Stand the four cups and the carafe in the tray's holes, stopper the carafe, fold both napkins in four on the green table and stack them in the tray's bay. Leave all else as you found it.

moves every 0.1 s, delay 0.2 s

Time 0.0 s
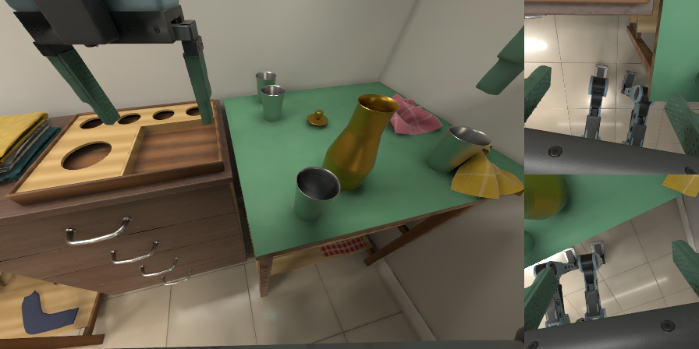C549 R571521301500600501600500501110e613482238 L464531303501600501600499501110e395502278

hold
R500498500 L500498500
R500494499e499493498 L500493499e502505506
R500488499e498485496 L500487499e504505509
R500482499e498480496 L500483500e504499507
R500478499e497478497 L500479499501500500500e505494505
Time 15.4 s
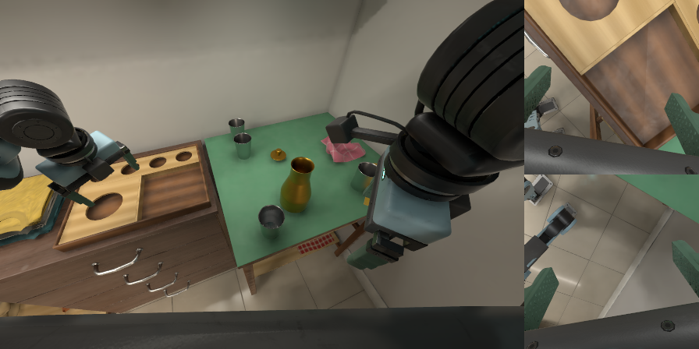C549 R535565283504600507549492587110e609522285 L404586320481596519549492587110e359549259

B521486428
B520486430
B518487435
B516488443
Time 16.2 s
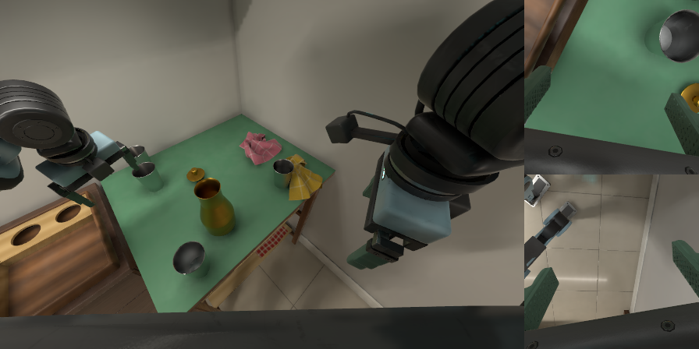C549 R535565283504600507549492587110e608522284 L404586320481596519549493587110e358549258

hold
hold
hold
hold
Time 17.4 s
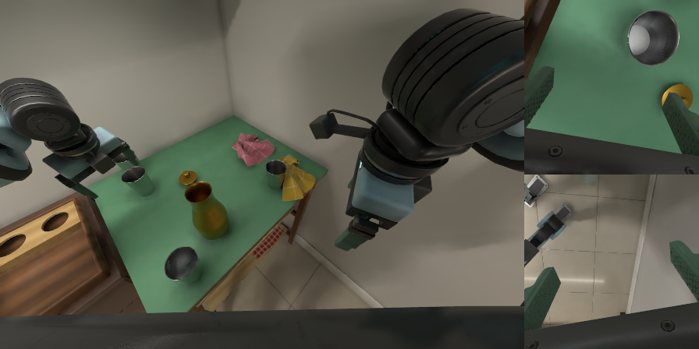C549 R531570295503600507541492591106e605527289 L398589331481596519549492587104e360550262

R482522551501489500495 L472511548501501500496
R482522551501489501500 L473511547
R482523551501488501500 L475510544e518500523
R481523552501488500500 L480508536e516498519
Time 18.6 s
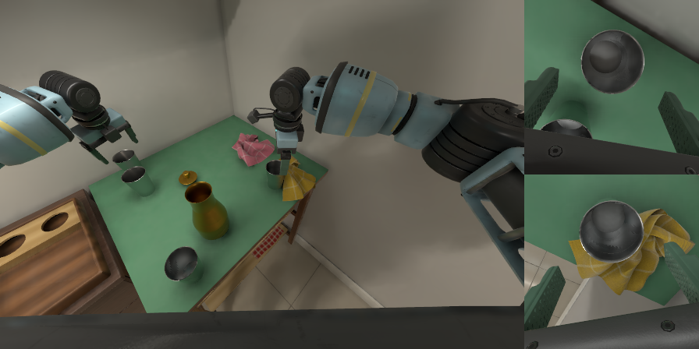C549 R511596351501600507500493600096e574542304 L380597363482596520550492586096e372552277

hold
R499501500501499500500 L499502501
R495506500500493500500 L494511505
R492513500500487500500 L489521509
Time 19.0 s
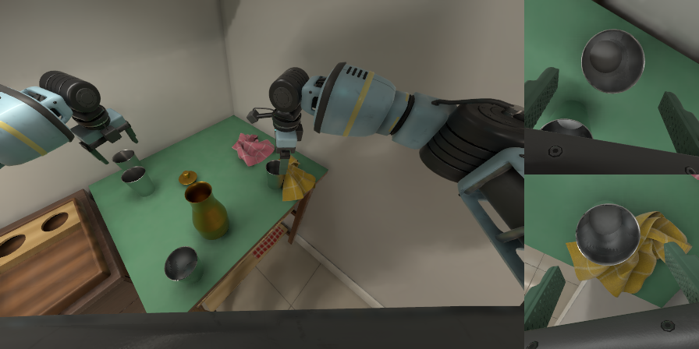C549 R510596352500600508500492600096e574542304 L380597363482596520549492587096e372552277

R491520501500486500500 L489528510
R493524501500488500500 L491530509
R495525501500493501500 L494528506
R497526502500496501500 L495522504500500500461
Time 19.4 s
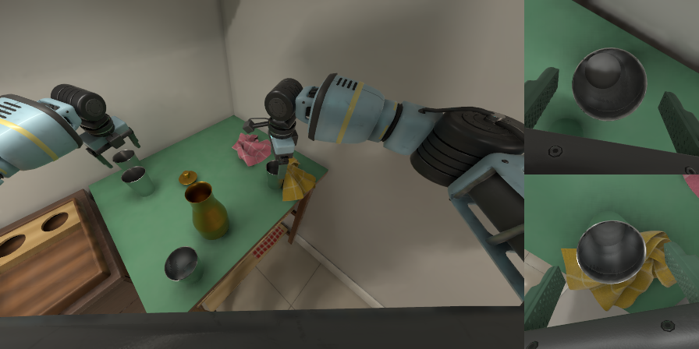C549 R507603352499600508481492598096e571547304 L375608367482596519549492587096e375556280

R498524502 L498512502
R499521501 L499504501
R500512500
L500500500
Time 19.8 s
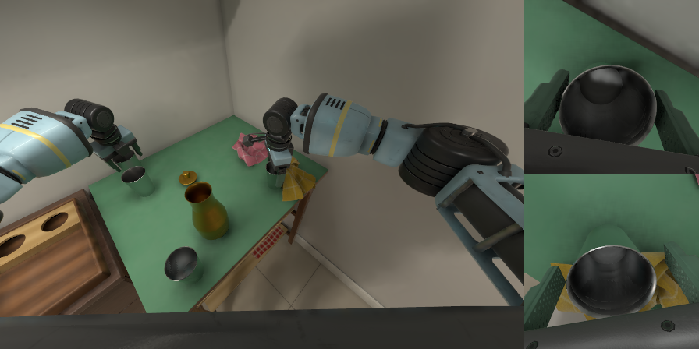C549 R506614353498600507477492597096e570553304 L374614368482596519549492587069e377559281

hold
R500500501500500500462
hold
R500500500
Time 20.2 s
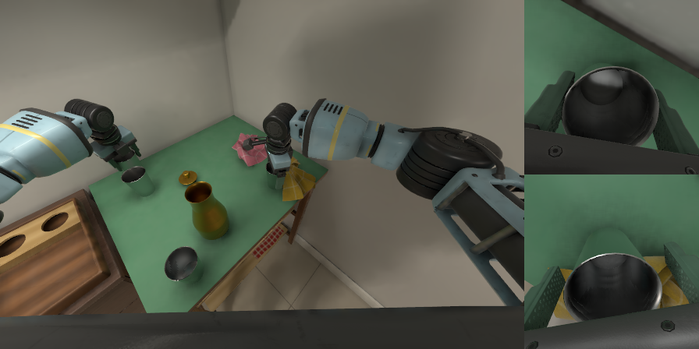C549 R506615353498600507477492597095e570553304 L374614368482596519549492587068e377559281

hold
hold
hold
hold
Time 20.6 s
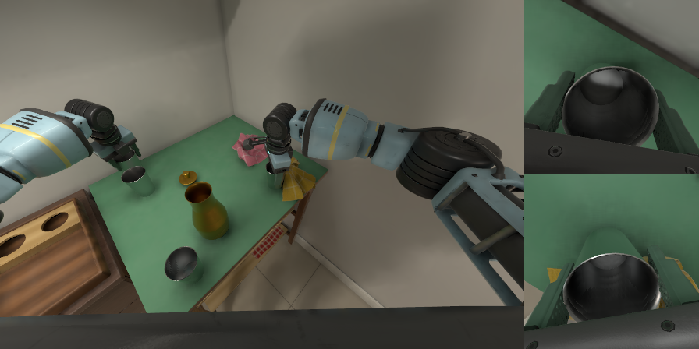C549 R506615353498600507477492597066e570553304 L374614368482596519549492587068e377559281

hold
R501483500e502487501 L500484500
R502466501500502499500 L501467500500501500500
R506455504500509500500 L505457501501504500500e496480500
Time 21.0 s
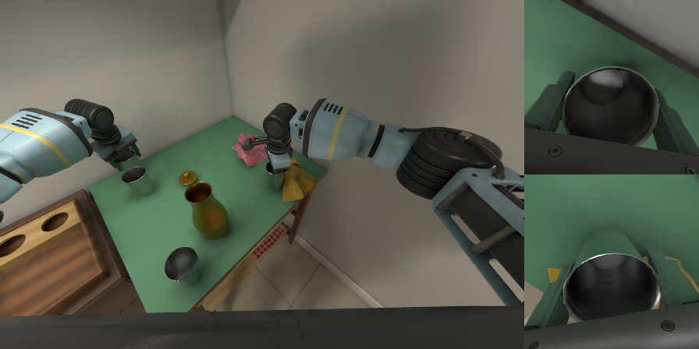C549 R506612353498600507477492597066e570551304 L374612368482596519549492587068e377558280

R511454507500516500500 L512460501500508500500
R517453511500523500500 L523469502500514500500
R520455513500528500500 L534481502500520500500
R521455514500529499500 L541488502500525500500
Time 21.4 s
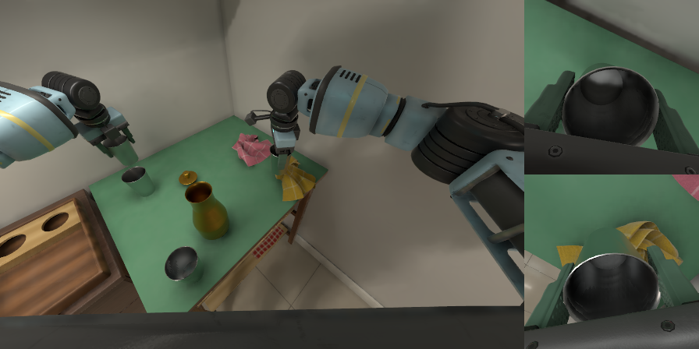C549 R511593356500600508500492600066e572541304 L380595369484596522560492579068e376551281

R521456513500529499500e498474498 L546493502500529500500
R521457513500529500500e498475497 L547495502500530500500
R520458513500527500500e496478496 L546495502499529500500
R516467510500521500500e494481498 L547494502499529500500
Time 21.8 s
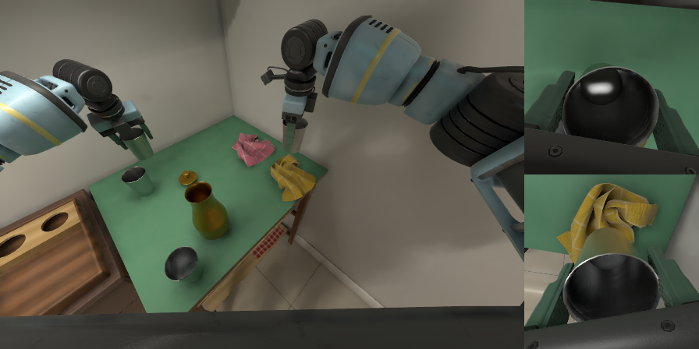C549 R520573361503600507543492590066e572531303 L399591369494596527587492548068e377551282

R511477507500515499500e494486497 L547495502500529499500
R505489503500508499500e496495499 L547495502500529499500
R501496501 L547495501500529500500
L547494501500529500500
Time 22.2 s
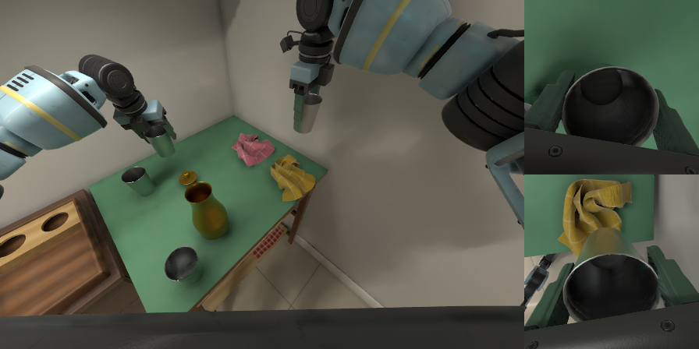C549 R525562364505600506563492577066e569525302 L419589370506596526600492506068e383551287

L546494501500529499500e520496513
L546494500500529499500e523495514
L546495500500529500500e526496514
L545495500500529500500
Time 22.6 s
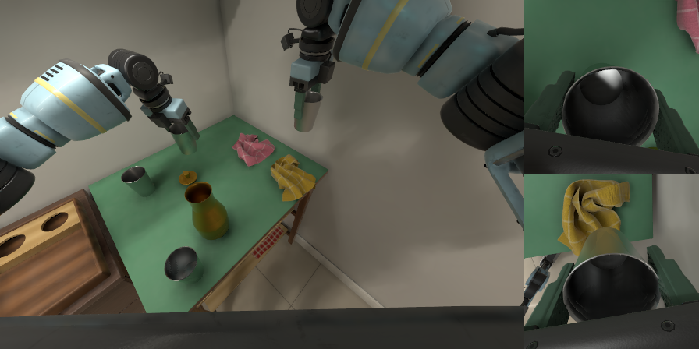C549 R526562365505600506563492577066e569525302 L440587370517596521592492462068e393550293

L542496500500527500500
L534495500501522500500
L524497500501515500500
L512498500500508500500
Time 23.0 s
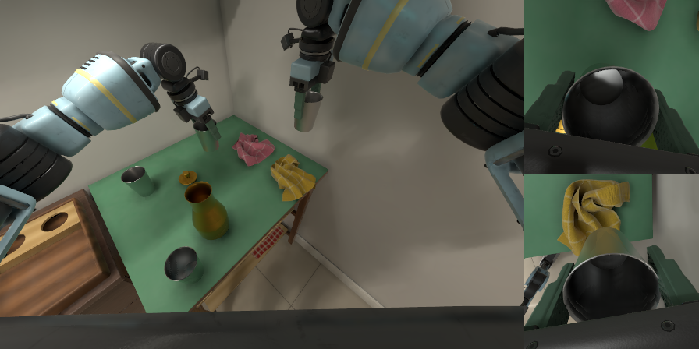C549 R526562364505600506563492577066e569525302 L458585370524596513570492429068e405548299

hold
hold
hold
hold
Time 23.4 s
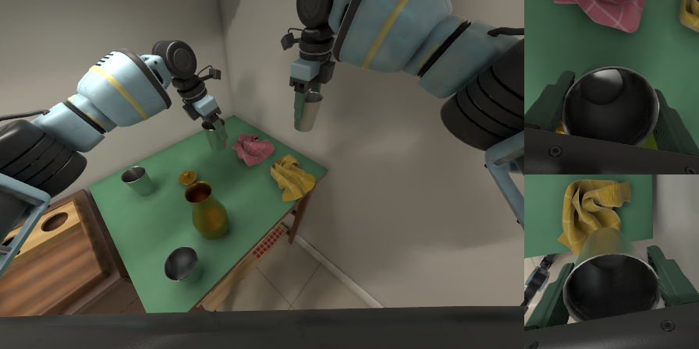C549 R526562364505600506563492577066e569525302 L461584370525596511565492424068e408548300

B500500501
B497504508
B492510521
B486516536
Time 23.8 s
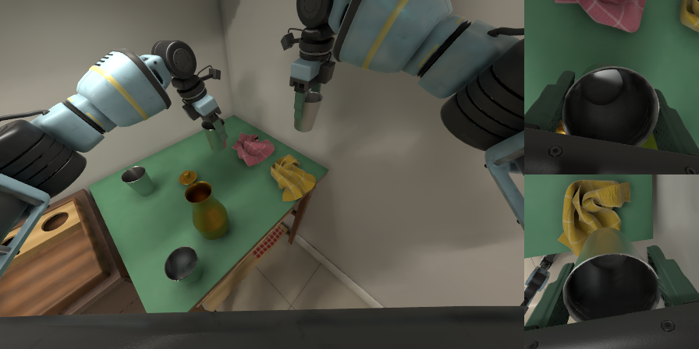C549 R525562364505600506563493577066e569525302 L461584370524596511565492424068e407548299

B480521550
B476526560
B474529566
B472530570
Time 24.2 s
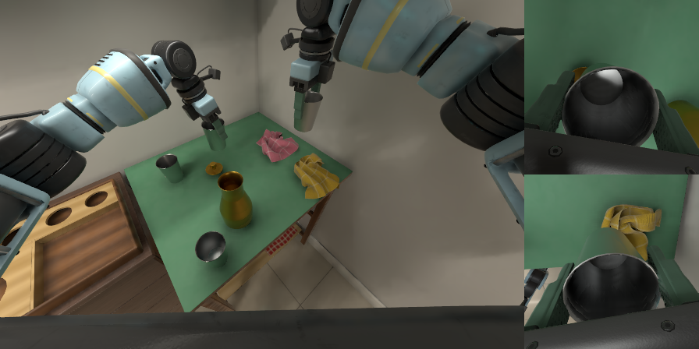C549 R525562364505600506563493577066e569525302 L461584370525596511565492424068e408548299

B472530571
B473528567
B476525560
B480521551
